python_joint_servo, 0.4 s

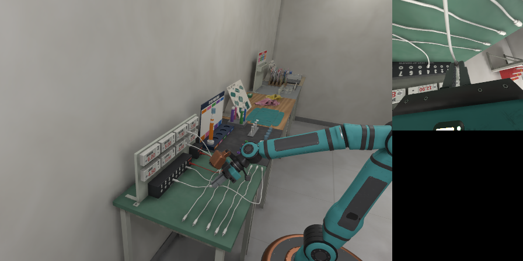R joints 9 -19 133 47 34 -66, 574 15 104, 66 31 -68, -42 91 0, 9. Base. Camera 470 1011 795, 18 -90 -39, -97 -22 5
arm.servo_j([0.149, -0.334, 2.320, 0.828, 0.588, -1.159])
arm.gripper.move(0.009)
base.move(0.000, 0.000, 0.000)

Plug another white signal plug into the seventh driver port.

arm.servo_j([0.217, -0.210, 2.281, 0.713, 0.355, -0.908])
arm.gripper.move(0.000)
